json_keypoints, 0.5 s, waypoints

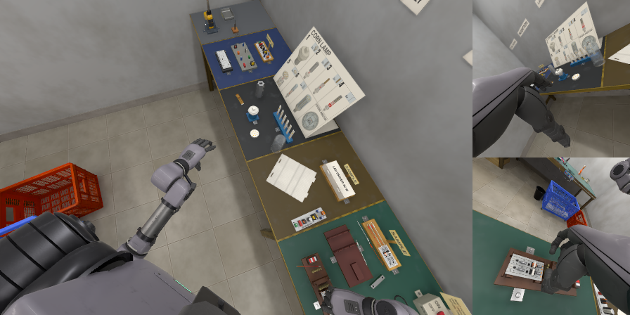R 181 -406 73, 4 -3 -100, -56 83 -5, 17, tips 15 23 109, 23 68 110, 5 43 74, -11 40 66, -27 37 60. L 380 290 160, 34 0 -94, -94 0 -34, 96, tips 15 12 123, 26 -105 124, 5 -106 125, -16 -106 122, -40 -102 103. Base. Camera 208 29 885, 31 19 -93, 52 -85 0
{"right": {"points": [176.3, -402.0, 193.2, 191.4, -421.0, 74.2, 170.4, -390.2, 72.5], "thumb": [15.3, 23.4, 108.8], "index": [22.8, 68.2, 109.7], "middle": [5.0, 43.2, 74.5], "ring": [-11.3, 40.0, 66.1], "little": [-27.0, 37.3, 59.7]}, "left": {"points": [338.7, 290.3, 272.8, 325.5, 290.6, 140.2, 434.4, 290.3, 180.1], "thumb": [15.1, 12.0, 123.1], "index": [25.9, -105.5, 124.4], "middle": [5.0, -106.2, 125.3], "ring": [-16.1, -106.4, 121.7], "little": [-39.7, -102.0, 103.2]}, "base": [0.0, 0.0, 0.000]}

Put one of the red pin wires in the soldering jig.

{"right": {"points": [168.0, -359.0, 192.7, 193.1, -385.3, 77.6, 192.6, -360.4, 74.6], "thumb": [16.4, 31.4, 106.0], "index": [21.3, 52.3, 105.8], "middle": [5.0, 43.2, 72.5], "ring": [-11.3, 40.0, 64.1], "little": [-27.0, 38.2, 57.7]}, "left": {"points": [338.3, 290.2, 272.7, 325.1, 290.5, 140.1, 434.1, 290.3, 180.0], "thumb": [15.0, 11.9, 123.1], "index": [25.9, -105.4, 124.4]}, "base": [0.0, -0.1, 0.000]}
